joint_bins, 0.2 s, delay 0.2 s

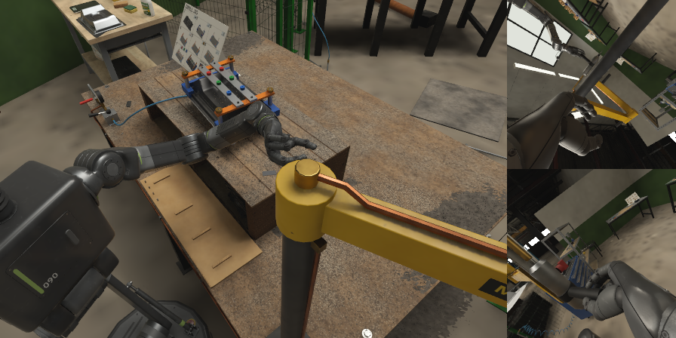R joints 95 62 -75 118 -144 63 -37, 565 -225 564, 73 61 -30, 64 -77 0, 17, tips 15 34 123, 22 64 124, 4 67 125, -12 61 122, -28 63 109. L joints 17 58 20 96 132 -53 -151, 500 421 557, 96 -13 26, 13 99 0, 35, tips 15 -22 125, 24 -72 126, 6 -72 126, -10 -40 66, -22 -39 60. Torso joints 380. Base. Camera 647 -119 1090, -33 61 -73, 90 42 -5

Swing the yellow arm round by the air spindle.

128 128 128 128 128 128 128 5 128 128 128 128 128 128 128 128 128 128 128 128 128 128 128 128 128 128 128 128 128 128 93 128 128 128 128 128 128 128 128 128 128 128 128 128 128 128 128 130 127 128
